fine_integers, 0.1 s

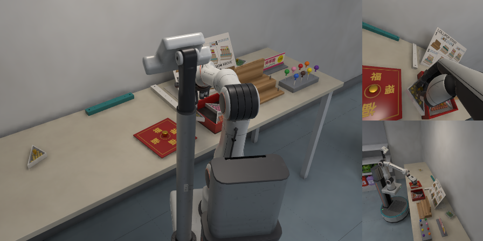R 537 45 132, 2 0 -100, 100 2 2, 4, tips 21 52 176, 34 79 178, 9 76 178, -15 61 80, -31 60 72. Base. Camera -815 257 1045, 81 -9 -58, -11 -99 1
53672,4491,13175,21931,22311,233,430,2120,5180,17612,3363,7876,17837,879,7604,17811,-1461,6064,7962,-3130,5988,7226,0,0,0

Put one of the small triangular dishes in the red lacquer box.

54906,1959,13225,23601,20343,150,0,2141,6281,17257,3201,7203,17610,838,7194,17600,-1494,6104,7928,-3070,5982,7219,3,-5,0
